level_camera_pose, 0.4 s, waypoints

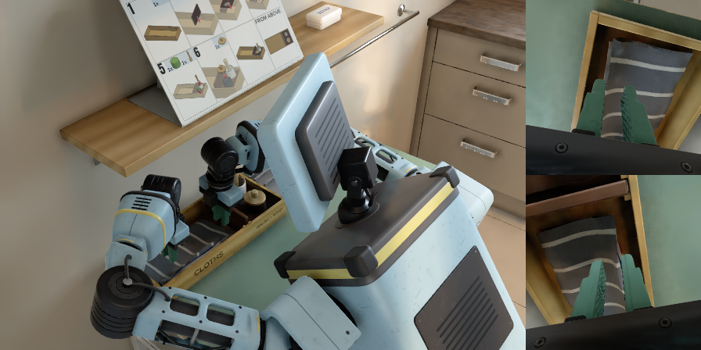R -146 939 1047, -7 100 6, 73 9 -68, 18. L -265 940 922, -7 100 6, -74 -9 67, 18. Base. Camera 1052, -2 61 79, 100 4 0
R463735512493600506573509432018 L434735480493600506426491567018 B500500500

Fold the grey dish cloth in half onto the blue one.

R465734510493600506573509432035 L435735479493600506426491567035
